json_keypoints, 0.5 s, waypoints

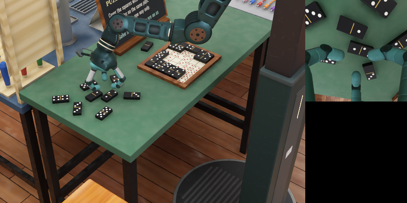R 428 290 59, 0 0 -100, -23 -97 0, 46, tips 0 -31 136, 27 16 137, -27 16 136. Base. Camera -582 1295 1168, 48 -60 -64, -79 -62 0
{"arm": {"points": [428.5, 289.6, 178.8, 435.6, 321.5, 58.7, 420.6, 257.6, 58.8], "thumb": [0.0, -31.1, 136.4], "index": [27.0, 15.6, 136.6], "middle": [-27.0, 15.6, 136.4]}, "base": [0.0, 0.0, 0.000]}

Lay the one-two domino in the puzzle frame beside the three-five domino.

{"arm": {"points": [428.4, 291.0, 128.2, 435.5, 322.7, 8.1, 420.6, 259.2, 8.2], "index": [27.1, 15.8, 136.7], "middle": [-26.9, 15.6, 136.6]}, "base": [0.1, 0.0, 0.000]}
